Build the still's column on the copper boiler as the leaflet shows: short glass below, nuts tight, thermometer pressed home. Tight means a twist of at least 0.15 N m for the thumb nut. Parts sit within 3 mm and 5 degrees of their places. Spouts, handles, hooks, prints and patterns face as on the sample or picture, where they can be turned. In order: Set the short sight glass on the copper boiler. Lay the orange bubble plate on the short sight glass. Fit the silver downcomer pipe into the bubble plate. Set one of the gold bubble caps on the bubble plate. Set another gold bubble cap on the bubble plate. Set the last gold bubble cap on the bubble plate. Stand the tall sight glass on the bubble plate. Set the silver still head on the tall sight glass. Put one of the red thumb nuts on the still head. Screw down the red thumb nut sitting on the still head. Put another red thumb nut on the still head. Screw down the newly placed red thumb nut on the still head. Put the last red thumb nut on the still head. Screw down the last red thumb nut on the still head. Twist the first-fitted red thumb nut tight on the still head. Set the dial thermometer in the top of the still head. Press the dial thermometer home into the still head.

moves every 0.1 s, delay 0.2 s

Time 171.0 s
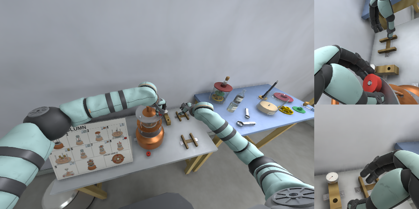C542 R540616364449582526545500589039t512514605i520565605m505565606e600604280 L507603348498600500444499417032t513483605i520438606m506439605e429557292 E486537

L499499505500500499500
L498500512501501498500
L497500514t499500500
L498499514t499497500
L504498513
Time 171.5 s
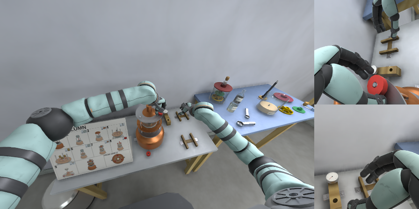C542 R540616364449582526545500589039t512514605i520565605m505565606e600604280 L506603352500600500443500418038t513487605i520437606m506437605e430558293 E486537

L510498511t501495500
L515499505t502495499
L517498498
L515498490t504498500
L511498484t504501500
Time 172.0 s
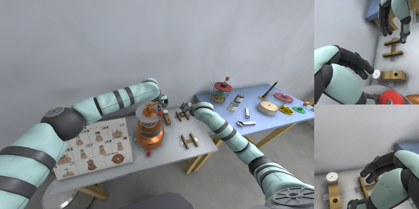C542 R540616364449582526545500589039t512514605i520565605m505565606e600604279 L511604358500600500443500418032t510482604i520437606m506437605e438558293 E486537

L503499482t503503501
L495499483t501504501
L490498487t499503501
L487498492
L487498497t498502500
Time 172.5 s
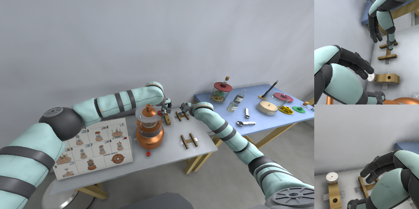C542 R540616364449582526545500589039t512514605i520565605m505565606e600604280 L513604350500600501443501418033t514482605i520437606m506437605e437558293 E486537

L487498501
L487499505t496500499
L489499508t495498499
L494498511t495496499
L498498513t497495499
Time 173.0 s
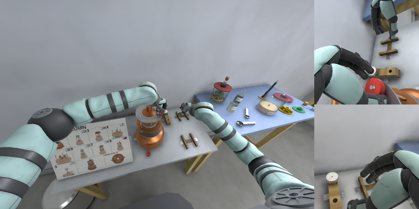C542 R540616365449582526545500589039t512514605i520565605m505565606e600604280 L507604351500600501443500418038t514488605i520437606m506437605e431558293 E486537

L504498512
L509498510t501496500
L514498505t502498500
L516498499t503498501
L515498491t504500501
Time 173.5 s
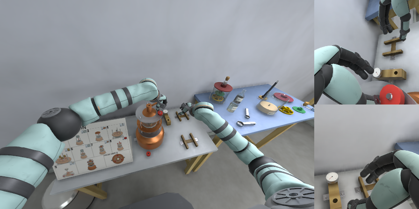C542 R540616364449582526545500589039t512514605i520565605m505565606e600604280 L509603357500600500443500418034t509484604i520437606m506437605e436558293 E486537

L511499485t504501501
L503499482t504503501
L496499481t503504500e487497499
L490498486t501503500
L486498492t499503500
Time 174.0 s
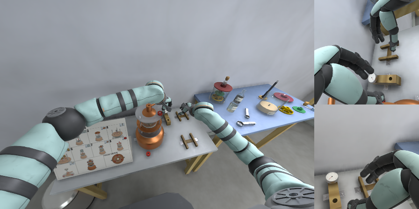C542 R540616364449582526545500589039t512514605i520565605m505565606e600604280 L514604352500600501443500418032t514481605i520437606m506437605e438558293 E486537

L486499497t498501500
L488499501t497501500
L491499502t496500500
hold
Lt496496499
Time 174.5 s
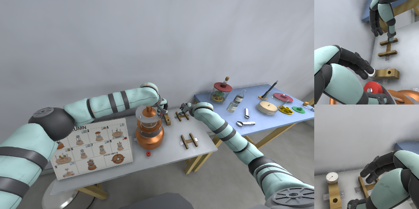C542 R540617365449582526545500589039t512514605i520565605m505565606e600605280 L509604350500600501443500418037t515487605i520437606m506437605e431558293 E486537

hold
Lt497495499
Lt498494499
L500498500t499493499
hold
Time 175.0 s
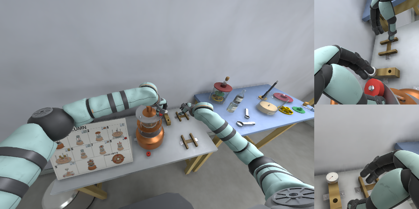C542 R540617365449582526545500589039t512514605i520565605m505565606e600604280 L508604350500600500443500418038t511487604i520437606m506437605e431558293 E486537

L497498503t501492500
L494498506t501492499
L494498510t501491499
L498498513t502492499
L505498513t503493499
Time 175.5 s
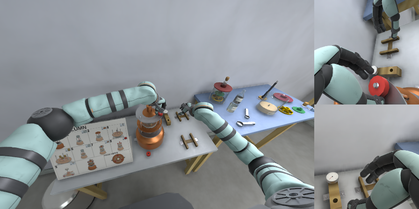C542 R540617365449582526545500589039t512514605i520565605m505565606e600604280 L506604352500600500443500418036t510485604i520437606m506437605e431558293 E486537

L510498511
L514498505t503497500
L516498498t502500501
L514498491t500504501
L510498485t499505501
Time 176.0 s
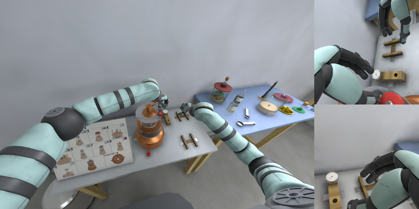C542 R540617364449582526545500589039t512514605i520565605m505565606e600604280 L511604358500600500443500418028t513478604i520437606m506437605e438558293 E486537

L503498483
L496498483t500503500
L490499486t499503500
L486499491t499504500
L486498497
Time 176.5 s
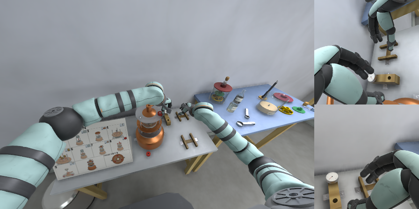C542 R540617364449582526545500589039t512514605i520565605m505565606e600604280 L514604350500600501443501418032t514482605i520437606m506437605e437558293 E486537

L487498502
L491499503t497500500
L496499501
Lt497497499
Lt497496499
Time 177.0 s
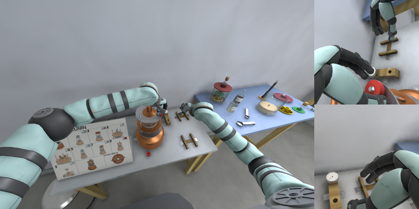C542 R540617365449582526545500589039t512514605i520565605m505565606e600605280 L508604350500600501443500418038t514488605i520437606m506437605e431558293 E486537

Lt498495499
Lt498494500
Lt499494500
L499496500t499493500
L499488500t500493499
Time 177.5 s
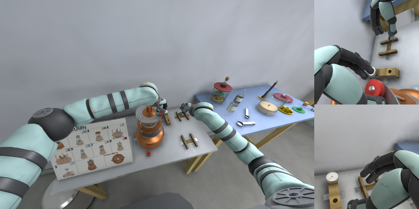C542 R540617365449582526545500589039t512514605i520565605m505565606e600604280 L508604350500600500443500418038t511487605i520437606m506437605e431558293 E486537

L497482496i500499500
L489483485
L478489472t501499500
L467494461t501503501
L460498454
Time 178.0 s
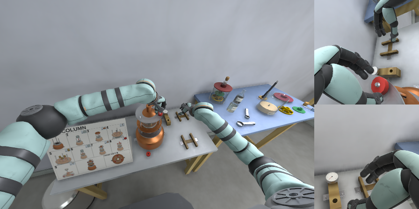C542 R540617364449582526545500589039t512514605i520565605m505565606e600604280 L505598346500600501443501418032t511481604i520437606m506437605e427555292 E486537

L456501453499500500500t501503500
L454503455
L452504458
L451505461
L455505464
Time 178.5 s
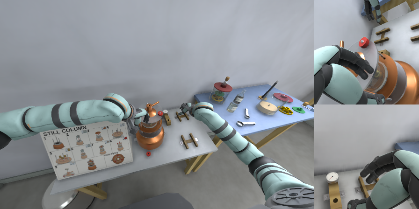C542 R540617365449582526545500589039t512514605i520565605m505565606e600604280 L482599323500600502443501418036t513485604i520436606m506437605e401554282 E486537

L462505470
L473503478
L484502487
L493501494
hold
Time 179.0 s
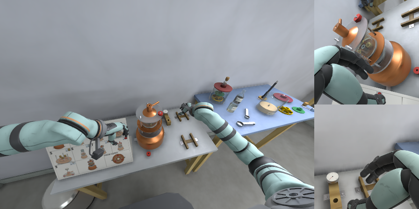C542 R540617365449582526545500589039t512514605i520565605m505565606e601604280 L463601308500600501443501417036t513485604i520436606m506437605e381554263 E486537

hold
hold
L500498499
R500497499
R500497499e501503504 L500498499e500498502
Re501506505 L500498499e499499503
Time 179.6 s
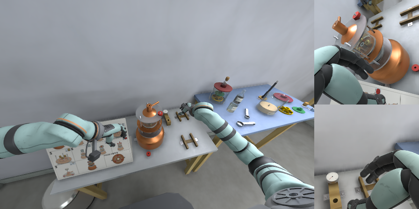C542 R540617365449582526545500589039t512514605i520565605m505565606e600604280 L462602307500600500443500418036t513485604i520436606m506437605e379553260 E486537

R500498499e501508506 L500497499e499502503
Re502509508 Le498503503
R500497499e502511509 Le498505504
Re502512511 Le498506504
Re502512512 Le498506505
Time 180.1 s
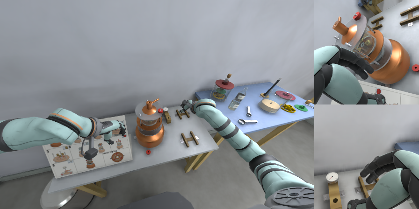C543 R541611362449582526545500589039t512514605i520565605m505565606e602602280 L462596305500600500443500418036t513485604i520436606m506437605e379548259 E486537

Re502513513 Le498507505
Re502513514 Le498507505
Re502513515 Le499507505
Re502512515 Le499508505
Re502511515 Le499508505
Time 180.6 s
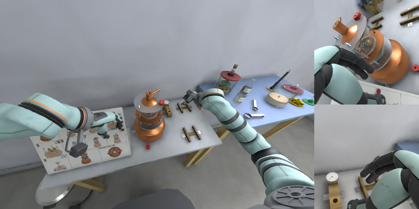C546 R542598356449582526545500589039t512514605i520565605m505565606e605597280 L464584299500600500443500418036t513485604i520436606m506437605e380539256 E486537

Re503510515 Le499508505
Re503509516 Le499510505
Re503508515 Le499510505
R500498499e503506513 L500499499e500508504
Re502504510 Le500507504
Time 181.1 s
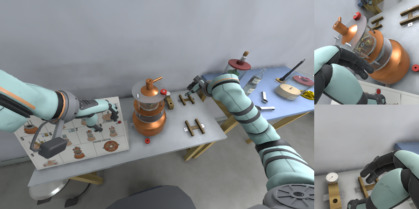C549 R544584349449582526546500589039t512514605i520565605m505565606e608588280 L466569291500600500443500418036t513485604i520436606m506437605e381529251 E486537

R500499498e501504508 Le500507503
Re501503506 L500500498
R499500499
hold
hold
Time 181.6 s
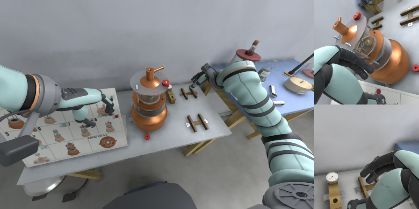C552 R546575343449582526546500589039t512514605i520565605m505565606e611581280 L467560286500600500443500418036t513485604i520436606m506437605e382523248 E486537

hold
hold
hold
R496503503501496498500
R492506507502491496500
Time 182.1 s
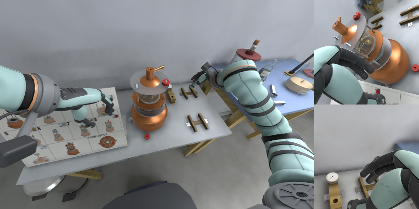C552 R546575343449582526546500589039t512514605i520565605m505565606e611581280 L467560286500600500443500418036t513485604i520436606m506437605e382523248 E486537

R486509510502485494500
R482512513502481492500
R481514515503479491500
R482513515504477490500e484510510
R483512514503477490500e484508511
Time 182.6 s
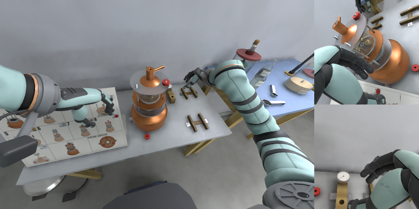C552 R539580349453587516522493597039t512514605i520565605m505565606e607585282 L467560286500600500443500418036t513485604i520436606m506437605e382523248 E486537

R483512514503478491500
R483512514503478491500 L500498499
R483513513504478491500
R482514513504478491500
R482514513503478490500
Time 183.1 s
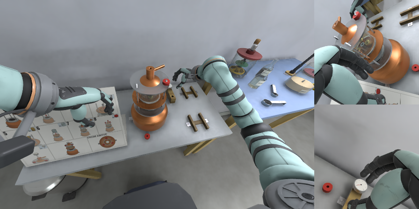C552 R530588357466594503477488597039t512514605i520565605m505565606e599586288 L467559286500600500443500418036t513485604i520436606m506437605e382523248 E486537

R481515513503478490500
R480516513504478491500
R479516513504478491500
R479517512503478490500
R479518511503478490500
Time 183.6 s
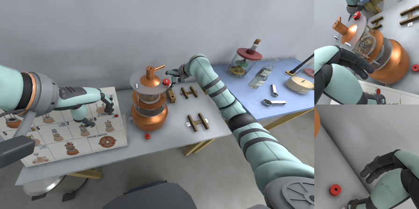C552 R520597364483599498437491577039t512514605i520565605m505565606e588585296 L467560286500600500443500418036t513485604i520436606m506437605e382523248 E486537

R480518510503480492500
R485515507503486494500
R490510504502491496500
R496504501501495498500
hold
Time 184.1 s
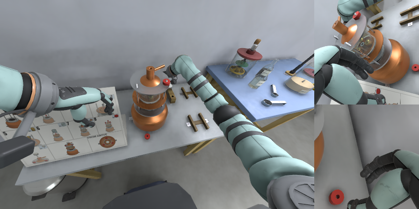C552 R510608370499600499414500550039t512514605i520565605m505565606e574582302 L467560286500600500443500418036t513485604i520436606m506437605e382523248 E486537

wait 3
R501499499
hold
hold
R501498499
hold
hold
R500506499
R500514499
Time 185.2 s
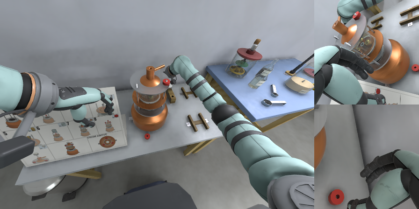C552 R510608371500600500412500548039t512514605i520565605m505565606e572582303 L467560286500600500443500418036t513485604i520436606m506437605e382523248 E486537

R500521499
R500526499501500500500
R501527498
R500522498
R500517499
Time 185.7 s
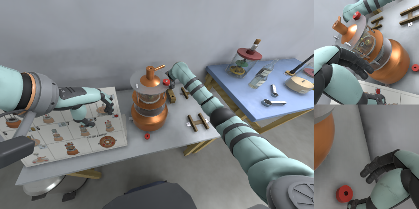C552 R510618371500600500412500548039t512514605i520565605m505565606e571585301 L467560286500600500443500418036t513485604i520436606m506437605e382523248 E486537

R500511499
R500505499
hold
hold
Rt501504500i500498500m500497500
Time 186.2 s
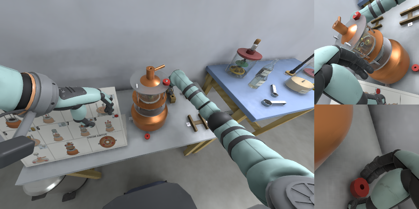C552 R510627371500600500412500548039t512514605i520565605m505565606e569589299 L467560286500600500443500418036t513485604i520436606m506437605e382523248 E486537

Rt501509500i500492500m500491500
Rt500513500i500488500m500487500
Rt500508500i500489500m500494500
Rt500502499i500498500m500494499
Rt501506498i499499499m500498498
Rt501512497i499497499m500496498
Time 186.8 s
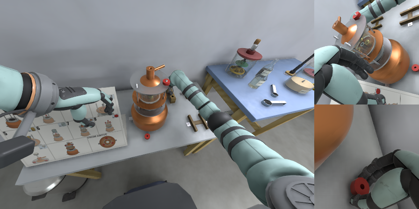C552 R510627371500600500412500548023t512521605i520557606m505556606e569589299 L467560286500600500443500418036t513485604i520436606m506437605e382523248 E486537

Rt502516495i499494498m500494497
Rt501514496
Ri499492498m500493498
hold
hold
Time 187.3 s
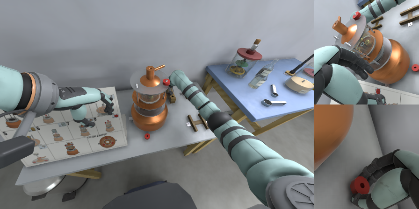C552 R510627371500600500412500548021t513523604i520558605m505555605e569589299 L467560286500600500443500418036t513485604i520436606m506437605e382523248 E486537

R501490498
R501479498
R504468496500501500500
R506457494500502500500e508489505
R507447493500503500500e508484507
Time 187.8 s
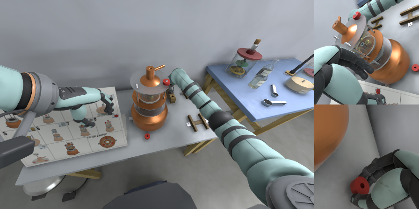C552 R510623370500600500412500548020t513523604i520557605m505555605e570588300 L467560286500600500443500418036t513485604i520436606m506437605e382523248 E486537

R507441493500504500500
R505438493499504500500
R501437493499504500500
R496437491500505500500
R492438489500505500500
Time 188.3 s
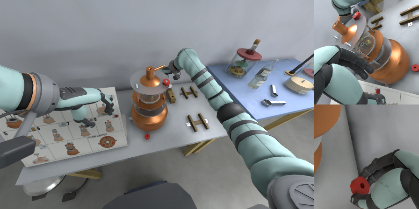C552 R513595368500600501415500553020t513523604i520557605m505555605e577578304 L467560286500600500443500418036t513485604i520436606m506437605e382523248 E486537

R487440485499505500500
R482443480499506500500
R477448473500506501500e487469508
R474454466500506501500e487472506
R473463458500505500500e488472505
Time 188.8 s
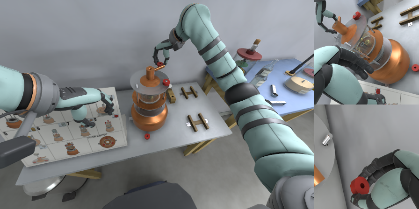C552 R508562361501600500421501562020t513523604i520557605m505555605e575558310 L467560286500600500443500418036t513485604i520436606m506437605e382523248 E486537

R472472452500505500500
R473485447499505501500
R475497445499504501500
R481510452499503500500
R487521463499503500500e494506501
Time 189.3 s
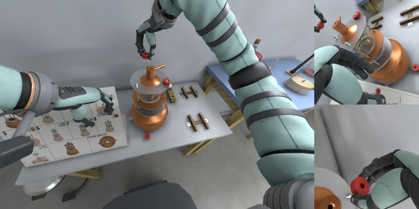C552 R493545337500600501428500570020t513523604i520557605m505555605e570542312 L467559285500600500443500418036t513485604i520436606m506437605e382523248 E486537

R493522478
R498518491
R500510497
R501502498
hold
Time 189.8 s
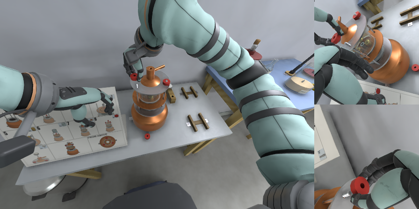C552 R486554321501600501431500573020t513523604i520557605m505555605e568543313 L467560286500600500443500418036t513485604i520436606m506437605e382523248 E486537

hold
hold
R501500500500500501500
R502502500501500502500
R502503499501500502500
R502503499
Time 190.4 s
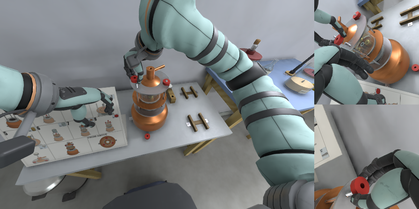C552 R486555321500600500431500573020t513523604i520557605m505555605e569544313 L467560286500600500443500418036t513485604i520436606m506437605e382523248 E486537

R501502499500500501500
R501503499
R501504499
R501504499
R500504499
